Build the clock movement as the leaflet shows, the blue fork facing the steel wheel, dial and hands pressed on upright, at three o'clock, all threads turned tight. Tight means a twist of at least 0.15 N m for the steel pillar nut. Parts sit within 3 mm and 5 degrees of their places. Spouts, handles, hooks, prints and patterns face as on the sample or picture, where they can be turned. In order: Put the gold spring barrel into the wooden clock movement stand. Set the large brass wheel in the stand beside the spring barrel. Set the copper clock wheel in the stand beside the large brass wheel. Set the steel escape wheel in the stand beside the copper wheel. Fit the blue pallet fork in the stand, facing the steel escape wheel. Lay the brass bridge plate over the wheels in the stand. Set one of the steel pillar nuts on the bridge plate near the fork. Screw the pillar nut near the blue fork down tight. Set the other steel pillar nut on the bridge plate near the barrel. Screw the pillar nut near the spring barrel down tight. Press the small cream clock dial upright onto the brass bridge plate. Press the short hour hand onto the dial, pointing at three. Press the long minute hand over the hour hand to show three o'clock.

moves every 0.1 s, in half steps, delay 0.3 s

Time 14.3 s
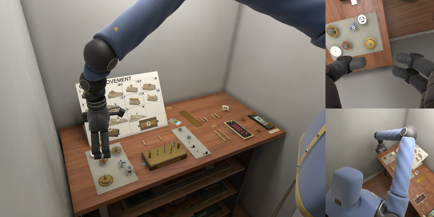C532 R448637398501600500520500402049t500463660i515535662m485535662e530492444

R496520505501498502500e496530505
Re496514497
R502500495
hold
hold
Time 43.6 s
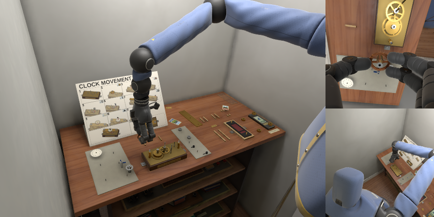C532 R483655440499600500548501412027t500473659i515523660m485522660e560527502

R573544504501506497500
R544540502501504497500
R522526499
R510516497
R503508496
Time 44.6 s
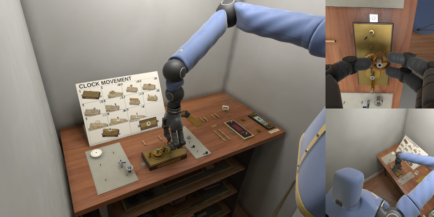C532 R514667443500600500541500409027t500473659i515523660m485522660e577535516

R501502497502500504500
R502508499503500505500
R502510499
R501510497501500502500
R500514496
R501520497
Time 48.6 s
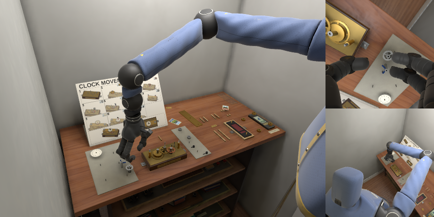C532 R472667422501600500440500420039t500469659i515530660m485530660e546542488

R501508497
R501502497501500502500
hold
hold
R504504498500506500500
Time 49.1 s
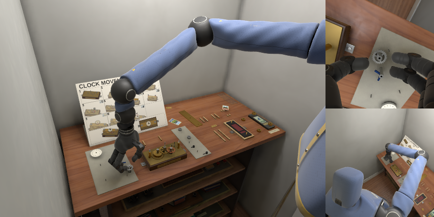C532 R467678420500600500430500429039t500469659i515530660m485530660e542549483

R504512500500514500500
R504520498
R501520497
R501516497
R501510497
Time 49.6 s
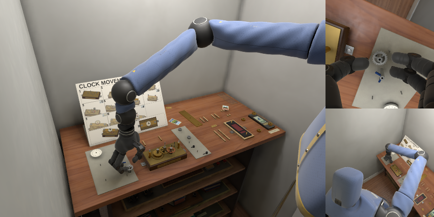C532 R467680420500600500427500432039t500469659i515530660m485530660e543551483

hold
hold
hold
Rt500505500i500496500m500495500
R501498497
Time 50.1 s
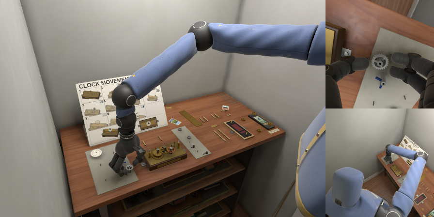C532 R467684420500600500426500433039t500469659i515530660m485530660e543554483

Ri500496500m500495500
Rt500502500i500496500m500495500
Rt500502500i500496500m500495500
Rt500502500i500496500m500495500
Rt500503500i500496501m500495501
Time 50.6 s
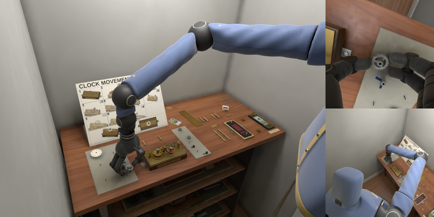C532 R467684420500600500426500433029t500474659i515526660m485525660e543554483

Rt500504500i500496501m500495501
Rt500499500i500495500m500500499
Rt500501499i500499499m500499499
Rt500503497i500499498m500498498
Rt500503498i500500499
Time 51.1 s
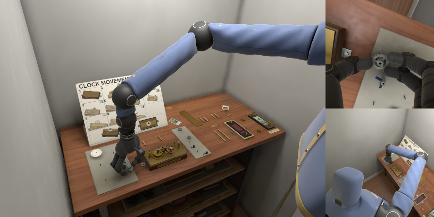C532 R467684420500600500426500433021t500476659i515521661m485519661e543554483

Rt500504499i500498499m500497499
Rt500503500
hold
Ri500498500
Rm500498500
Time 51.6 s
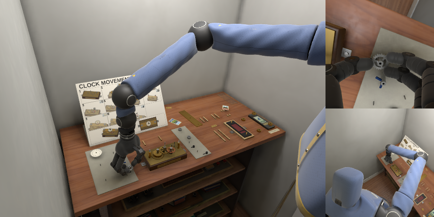C532 R467684420500600500426500433020t500477658i515520659m485518659e543554483

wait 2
R501494497
R501484497
R501472497
R501466497
R501464497500502500500e498478501
R504466498
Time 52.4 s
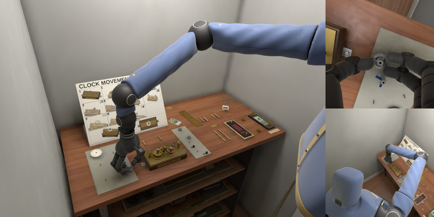C532 R467682420500600500426500433018t500478658i515520660m485517660e543553483

R507456501502504499500
R515444508502510499500
R530428518500520500500
R549416528500532500500e542460553
R573422543500548500500
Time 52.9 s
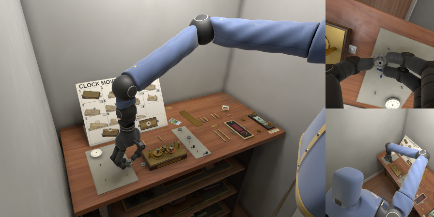C532 R468673420500600500425500434018t500478659i515520660m485517660e544547485

R595452556499564498500
R610480566499574498500
R615496568501576497500
R609506564501574497500
R604520560499570498500
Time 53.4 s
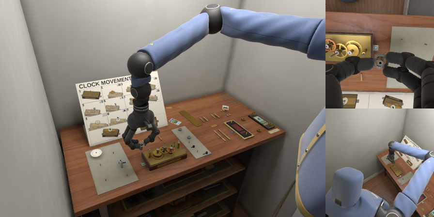C532 R483656430499600500407499464018t500478659i515520660m485517660e558539501

R587530549499558498500
R564536536501542497500
R538532521501526497500
R517522507501512497500
R506514499500504500500
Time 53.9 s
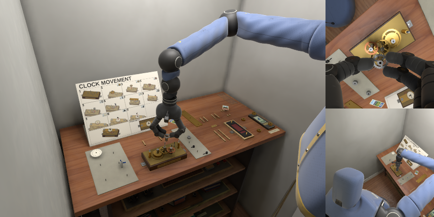C532 R511659447499600500404499527018t500478659i515520660m485517660e584546520

R503510496e472408490
R501506497
hold
hold
hold
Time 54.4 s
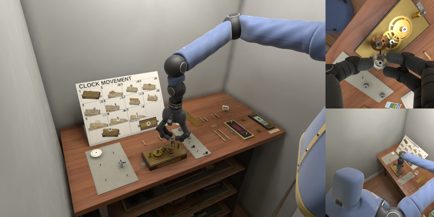C532 R516666450500600500408500540018t500477659i515520660m485517660e587546521

hold
R502502499
R501506497
hold
hold
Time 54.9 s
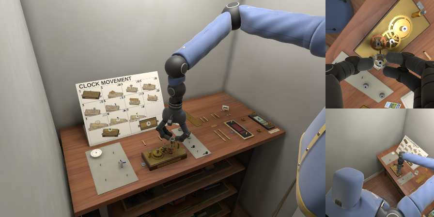C532 R516666450499600500408499539018t500477659i515520660m485517660e585538520

hold
R501502497
R501506497499500498500
R501508497
R499512498
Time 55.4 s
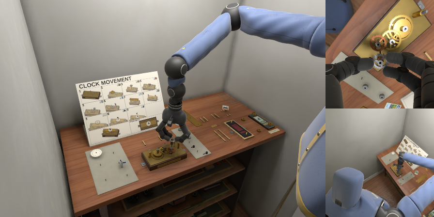C532 R516667450499600500408499539018t500477659i515520660m485517660e585539520

R501524497
R501534497
R501532497
R501522497
hold
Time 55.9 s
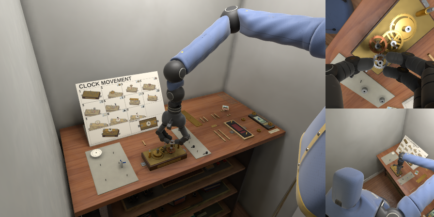C532 R516672450500600500408501539018t500477659i515520660m485517660e584542520

R501500497
hold
hold
Rt500501499
Rt500501500i500499500m500499500
Rt500499500i500501500m500501500
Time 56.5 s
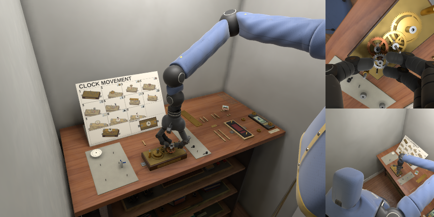C532 R516676450500600500408500539018t500477658i515520660m485517660e584546520

Rt500498500i500503500m500503500
Rt500496500i500504500m500504500
Rt500495500i500505500m500505500
Rt500494500i500507500m500510500
hold
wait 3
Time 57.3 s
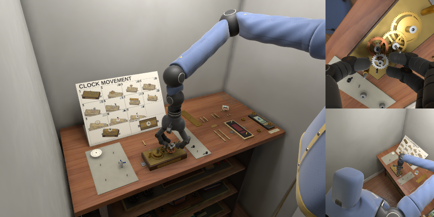C532 R516676450500600500408500539033t500471658i515527660m485525660e584546520

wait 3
R501482497t500506500i500495500m500495500e500488500
R500464496502498499500e501476502
R494444494502488499500i500495500m500495500e498462501
R489436492502472499500t500501500i500500499m500500499e490452494
R477438487504442498500i500499500m500499500
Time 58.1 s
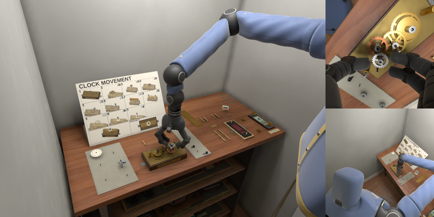C532 R516674450500600500408500539032t500472659i515527660m485527660e584545520

R462444484503418496500t500499499i500499500m500499500
R459462479503404494500t500502498i500496499m500496499e449456464
R456468481503402494500t500501500i500499500m500499500e446454458
R457480480503404494500t500503500i500499500m500498500e449464459
R457488480503404494500t500500501i500501501m500501501e447472456
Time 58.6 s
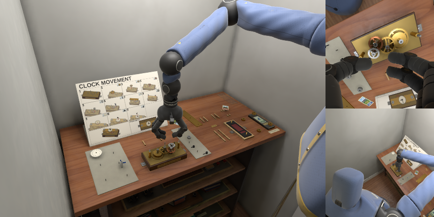C532 R510660448502600502400502492027t500475658i515524660m485524660e578533516

R460494480502404492500t500499501e449474455
R460496480502402490500e451474454
R461498482502402490500e452476453
R458496481500404491500e453474450
R458498481501404488500e450478445
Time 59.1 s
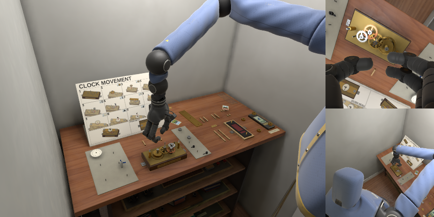C532 R498657444504600507444508417024t500476658i515523660m485523660e564522505

R460498480500404487500e451478442
R457496480500402487500e452476439
R457496480498404488500e456474439
R460498480499404485500e457476437
R459496483498404483500e457474432
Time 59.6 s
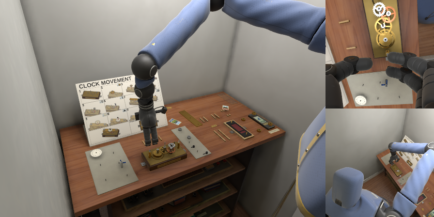C532 R487657439507599512530509405025t500475659i515523660m485523660e551515490

R459496479498404483500
R457496480498404483500
R459498479497404481500
R460502480496406480500e460486421
R458510481493404479500e459490415
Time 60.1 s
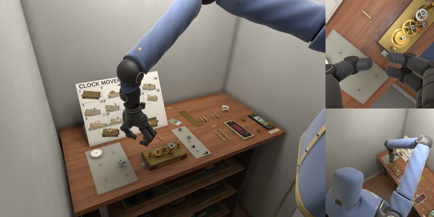C532 R476657435509598517593498464025t500475659i515523660m485523660e540507473

R458522481493404479500
R460548480495406478500
R463570481496412480500
R467576484495424482500e461574439
R475568486495442487500e475580475
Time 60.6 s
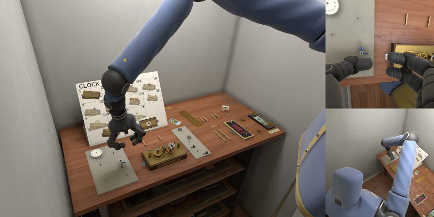C532 R465661431512597521585479548025t500475659i515523660m485523660e529503452

R489548492498464492500e486568496
R496526497499484498500e494546506
R501508497500494500500e498524505
hold
hold
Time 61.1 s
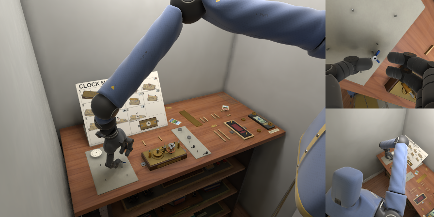C532 R458678428513596525545472585025t500475659i515523660m485523660e521518439

hold
R501506497e498522505
R503516496e498534510
R503522496500498500500e498540510
R503520496e498534505
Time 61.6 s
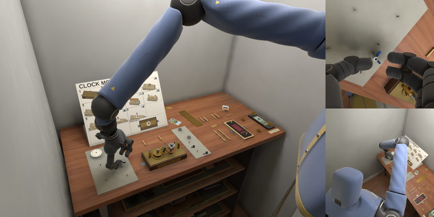C532 R458678427513596525544472586025t500475659i515523660m485523660e521520439

R503514496e498534505
R503510496e500530509
R501504497e499520503
Re499510498
hold
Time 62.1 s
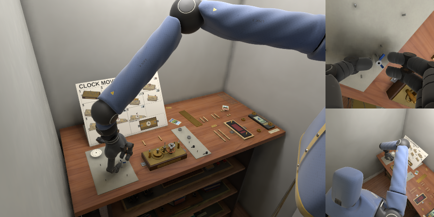C532 R458684427513596524543472586025t500475659i515523660m485523660e521527442

hold
Rt500505500i500496500m500496500
Ri500495500m500495500
Rt500505500i500495500m500495500
Rt500503500i500495500m500495500
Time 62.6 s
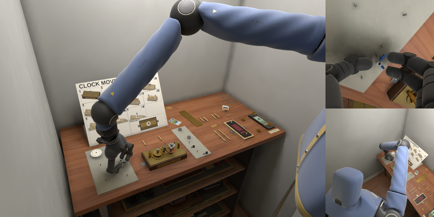C532 R458684427512596524543473586025t500475659i515523660m485523660e521529443

Rt500503500i500495500m500495500
Rt500499500i500499500m500499500
Rt500501498i500499499m500499499
hold
Rt500503498i500498499m500497499
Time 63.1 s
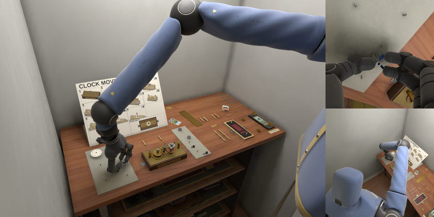C532 R458684427512596524543473586014t500481659i515517660m485517661e521529443

Rt500504499i500497499
Rm500496499
Rt500504498i500496499m500496498
Rt500505498m500495498
hold
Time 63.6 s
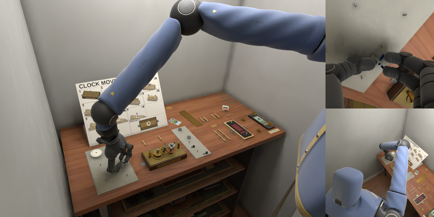C532 R458684427512596524543473586014t500481658i515516660m485517661e521529443

hold
R501496497
R501488497e501510506
R502478499e505508518
R503470501e507506521
R504466498e508510523
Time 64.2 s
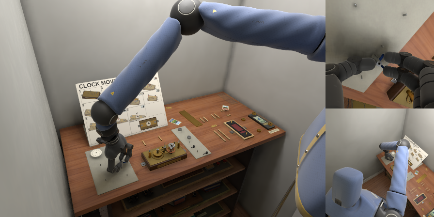C532 R458684427512596524543473586013t500481659i515516660m485517661e521529443

R505464497501506502500e511510530
R511460503500514504500e514500535
R525450509499536512500e527484560
R539440518498558517500e540468579
R551446523496574522500e553470596
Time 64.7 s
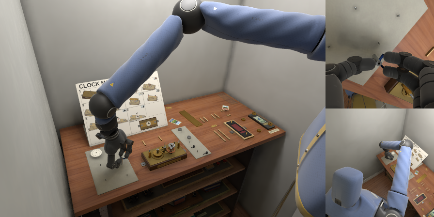C532 R459677427512596524545473585013t500481659i515516660m485517661e524529450

R558460524494584523500
R561476524492588520500
R557486526491588518500
R556496525491588516500
R557498522490588515500e571532587
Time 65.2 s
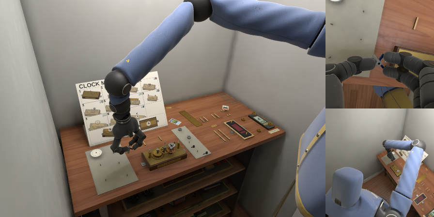C532 R469664432506598517586486550013t500481659i515516660m485517661e536522473

R557498522488588511500
R558498524487588509500
R559498525486588508500
R558498524485588506500e590542577
R558498524484588504500e591538569
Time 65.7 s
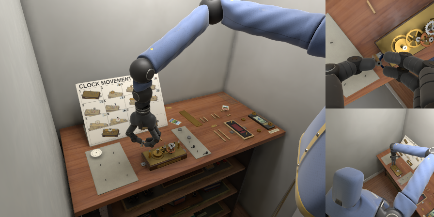C532 R484663439500600505596502472013t500481659i515516660m485517661e556529498

R557500522483588502500
R555498523480588501500e601540562
R558500524479588500500e602538557
R557498526478588496500e607538552
R557500522477586494500e606536546
